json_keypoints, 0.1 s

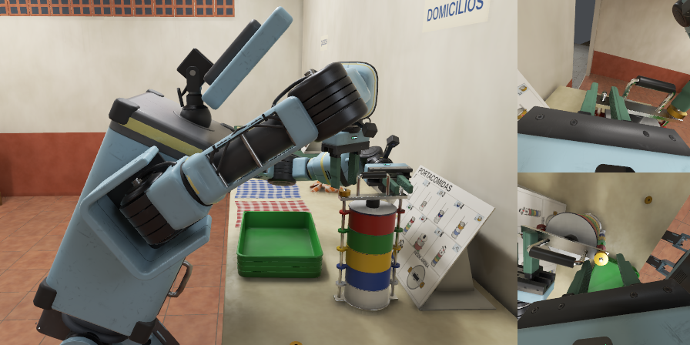R 453 -17 318, 0 0 -100, -85 -52 0, 46. L 597 -16 296, 0 -100 -8, -100 0 0, 22. Base. Camera 189 -928 580, 7 97 -25, 100 -7 0
{"right": {"points": [453.2, -16.6, 437.5, 481.3, 0.1, 317.5, 425.1, -34.5, 317.6]}, "left": {"points": [597.0, 104.0, 306.2, 575.8, -15.5, 296.0, 618.0, -15.6, 296.0]}, "base": [0.0, 0.0, 0.000]}

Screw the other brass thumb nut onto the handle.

{"right": {"points": [450.5, -19.4, 442.7, 478.3, -2.3, 322.6, 422.6, -37.7, 322.8]}, "left": {"points": [596.3, 103.8, 305.8, 575.3, -15.8, 295.7, 617.5, -15.7, 295.6]}, "base": [-0.1, 0.0, 0.000]}
